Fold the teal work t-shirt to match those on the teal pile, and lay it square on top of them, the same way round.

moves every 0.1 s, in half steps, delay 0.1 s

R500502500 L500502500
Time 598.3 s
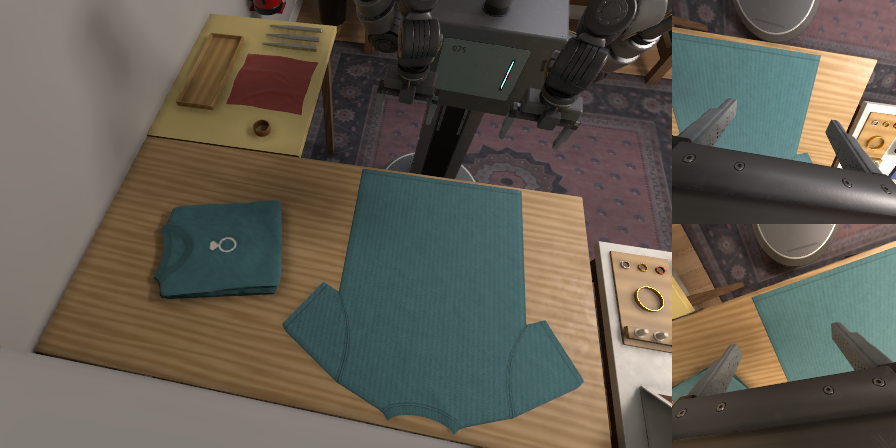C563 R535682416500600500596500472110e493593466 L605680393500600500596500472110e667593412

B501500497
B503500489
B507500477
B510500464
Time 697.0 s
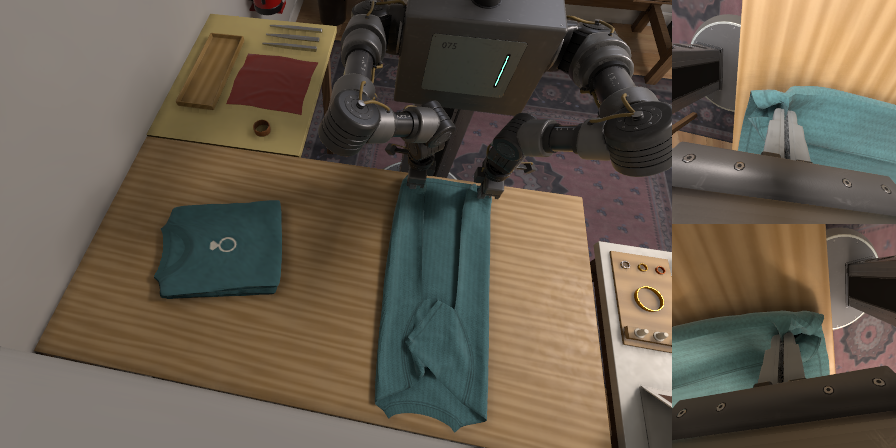C563 R549744406502600506519494598002e499647380 L598744396501600506481507402002e627635357

R502492501 L502492501e509480504
Le505488503
hold
hold
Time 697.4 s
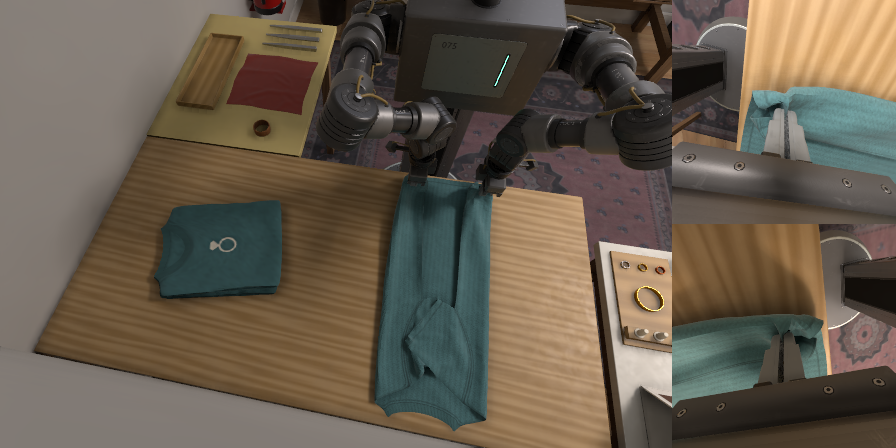C563 R549741406502600508519492598002e498644380 L598741396502600508481508402002e629633357

hold
hold
R498510499 L500512500
R498520499497500501500 L500520500497500501500
R498530499495500502500 L500530500495500502500
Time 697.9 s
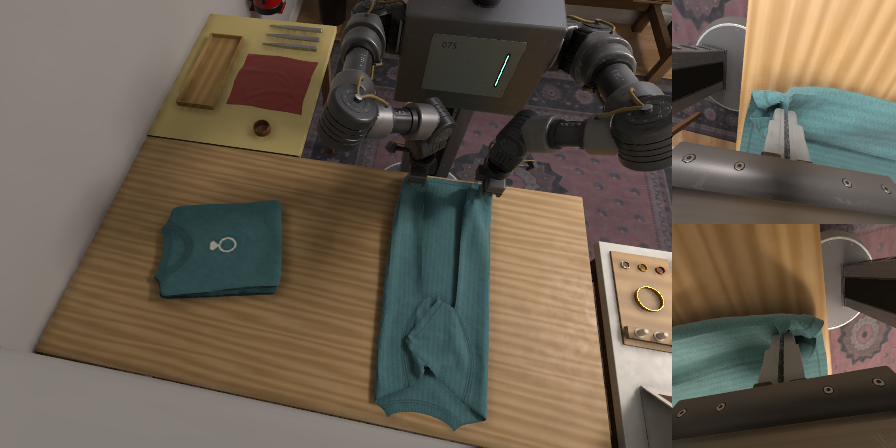C563 R549742406501600508519492598002e498645380 L598742396502600508481508402002e628633357

R497534501493500501500 L500534500493500501500
R497536501493500501500 L503536499493500501500
R496536498493500501500 L501534498493500501500
R498532499493500501500 L501532498495500502500
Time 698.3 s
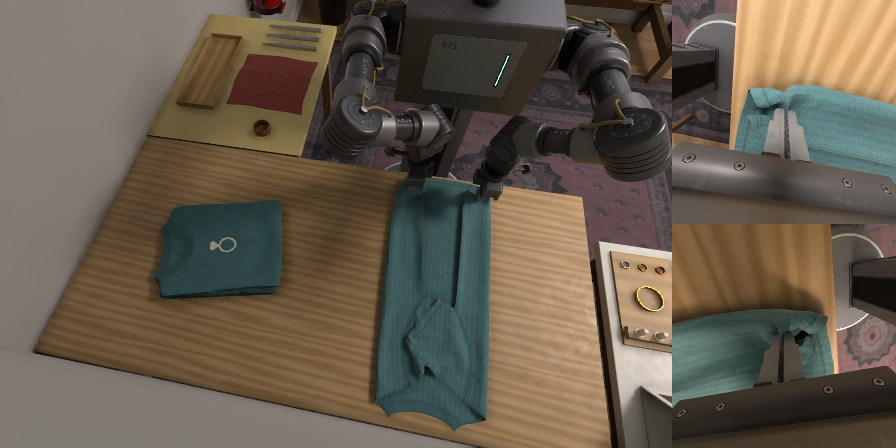C563 R548748406501600504519496598002e500650379 L598748396501600504481504402002e625639356

R500526500495500502511 L500526500495500502512
R500516504 L502516505
R500508509498500499521 L504508511499500502522
R501504512 L503504513500500500500
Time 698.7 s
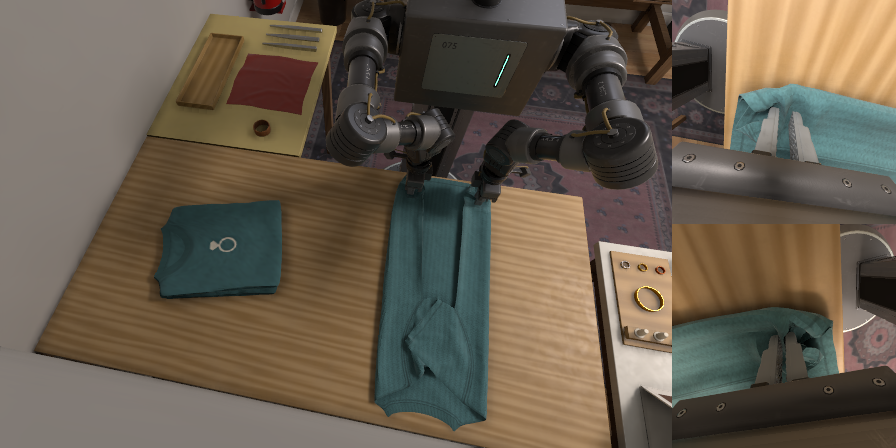C563 R548753406500600501519499598013e503655378 L598753397500600500481500402020e622645356

R503504513500500500513 L503504513500500500510e486488506
R503504513 L503504513
R503502513500500500509 L503502513500500500509
R503502513 L503502513
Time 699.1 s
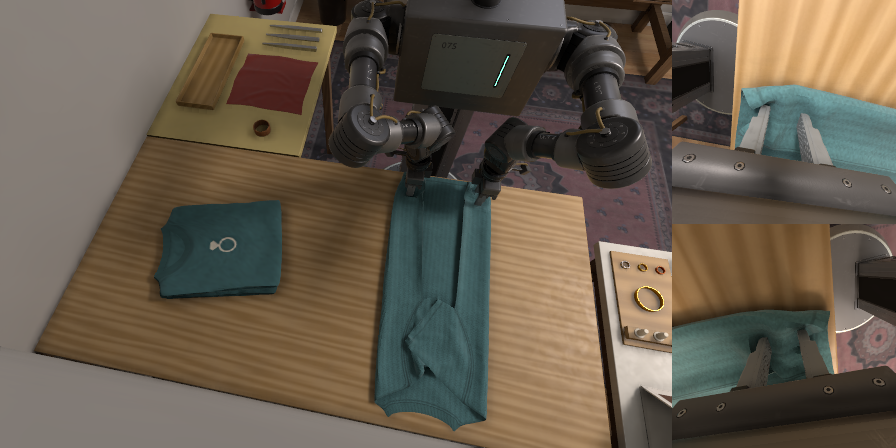C563 R548753409500600500519500598034e505656378 L599753399500600500481500402034e620645356

R504502511 L501502512
R501504507
R501500503 L501500503
R499490502502496501500 L502490501503504499500
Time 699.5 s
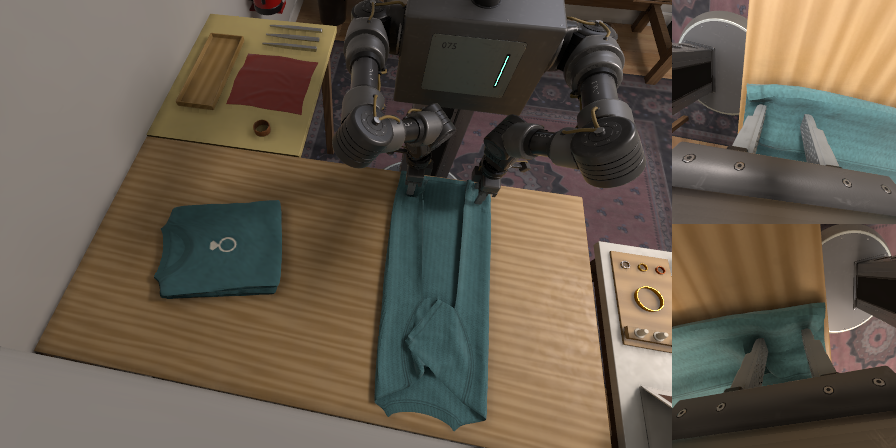C563 R549753411501600500519500598042e506656378 L599753401500600500481500402043e617645357

R499476502504492500500 L502476501504508500500
R499468502507486499500 L502466501507514499500
R498466504508482497500 L504466502507516499500
R496474504508478497500 L504474502509520500500
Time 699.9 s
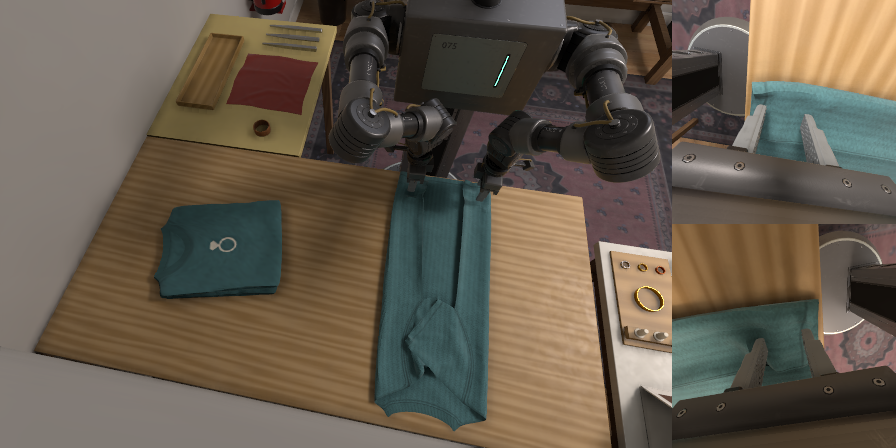C563 R549748411501600503512497599043e505652378 L599747401500600504474504403043e621641357

R496486504509476496500 L505486503509524500500
R496494504509472496500 L505494503511530501500
R496496504509468496500e475486505 L508498502511534501500
R495498506509466496500 L508498502511534501500
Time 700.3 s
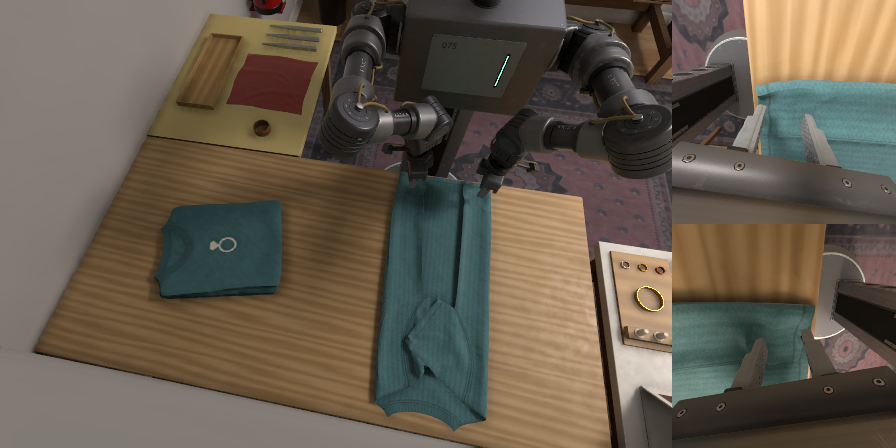C563 R548744412502600510494491599043e499649379 L600744402501599510457510410043e627638356

R494498508510464494500 L509498504510536503500
R494498508508462493500 L508498506509536504500
R492498507506462492500 L508500506509536504500
R494500508506464492500 L509500504509538504500e520490501
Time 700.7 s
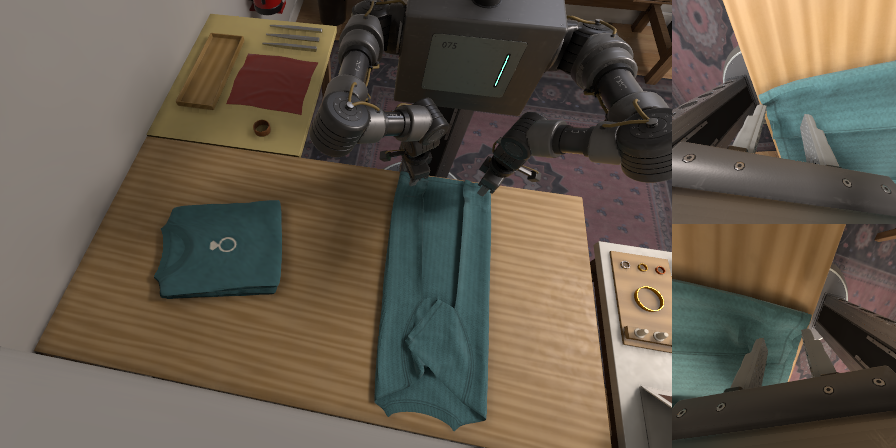C563 R546743413503599516469486594043e494649380 L602743402503599516436514424043e633639355

R494502508506464492500 L509500504509538504500
R494502508504464493500 L507500504506536505500
R495502506502462492500 L506502505505536507500
R495502506502464492500 L506504505505536507500
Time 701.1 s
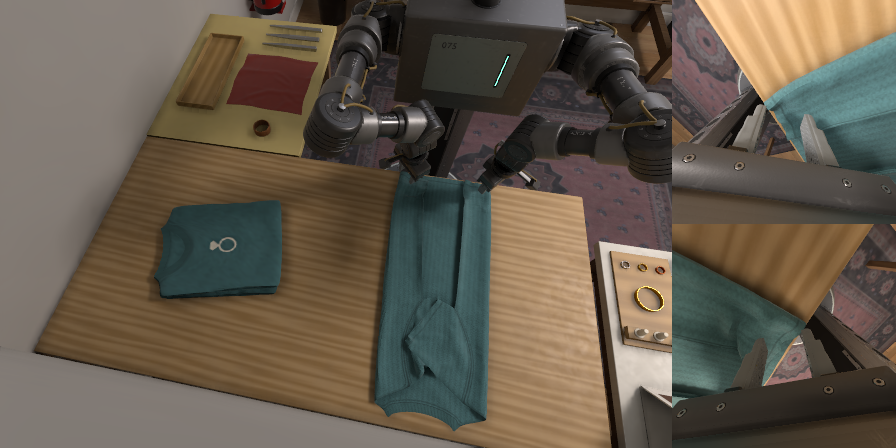C563 R545743415504598520445485582043e491650381 L604743403504598521418515444043e636639355

R495504506503464490500 L507504504505536507500
R495506506503464490500e493494505 L507504504505536507500
R496506507502464492500 L506506505504536509500
R496506507502464492500 L506506505504536509500
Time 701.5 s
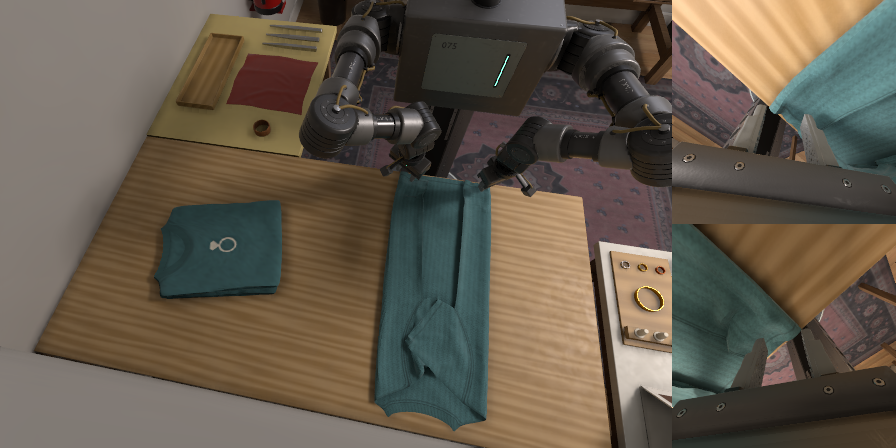C563 R544743416505597523427488568043e489652382 L605743404504597523407513464043e639641354

R496506507500464491500 L506508505504536509500
R495508506501464489500 L504508504504536509500
R495508506501464489500 L503508504503536508500e503494499
R497508505500468491500 L503508504503532508500
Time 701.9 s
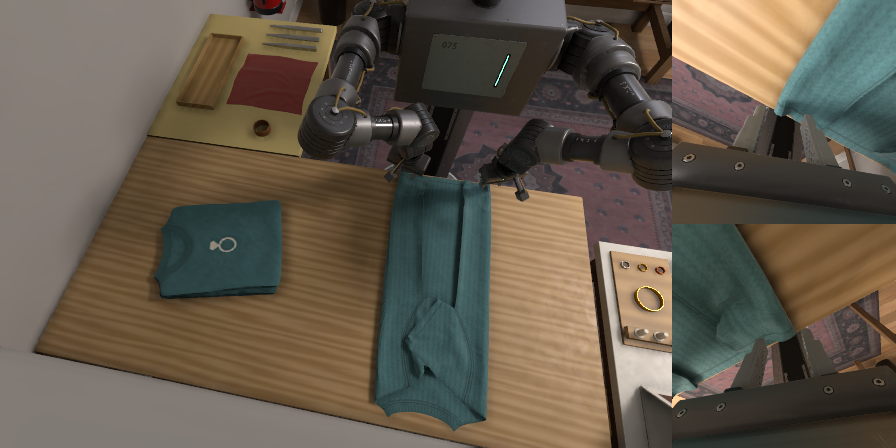C563 R543744417505597525411493544043e487653382 L606744405504597525400506492043e641644353

R498508504499472493500 L504508504504528506500
R500508504498476495500 L504508504502524505500
R498508504500480496500 L504508502502520505500
R498506504500484496500 L502506501500516504500
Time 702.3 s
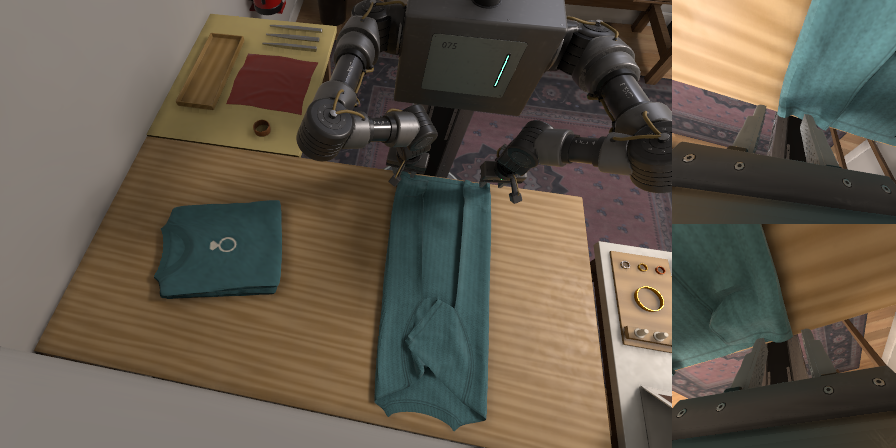C563 R543745418505597525404498526043e487655382 L607745406505597526401502512043e641645353

R499506502500488496500 L502504501501512503500
hold
hold
R500502500 L500504500500502500500
